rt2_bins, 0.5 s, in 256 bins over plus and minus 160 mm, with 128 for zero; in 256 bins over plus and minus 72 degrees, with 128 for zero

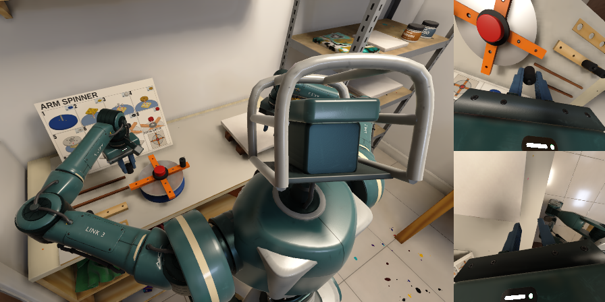R 390 -256 189, -1 0 -100, -92 -38 1, 34. L 511 268 125, 0 1 -100, -27 96 1, 23. Base. Camera -115 267 771, 59 -38 -71, -50 -87 5

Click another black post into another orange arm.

0 128 128 128 128 128 128 175 168 65 125 128 128 128 221 128 128 128
